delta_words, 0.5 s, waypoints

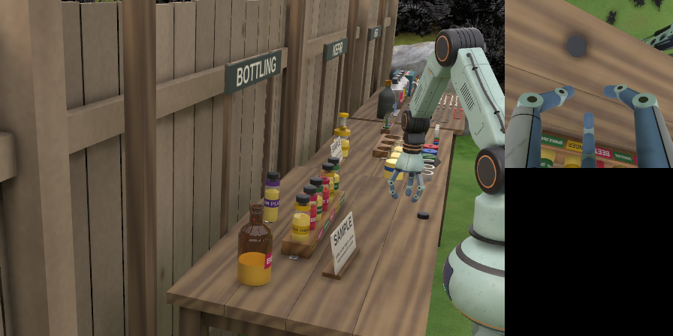R 541 655 1880, 0 100 -1, -45 -1 -89, 51, tips 0 -33 146, 29 17 146, -29 16 147. Base. Camera 743, 1 30 96, 100 -4 0

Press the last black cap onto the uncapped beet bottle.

R right 74 down 34 away 30 tipaway 0 open 1t500500500i499499500m500500500 B500500500
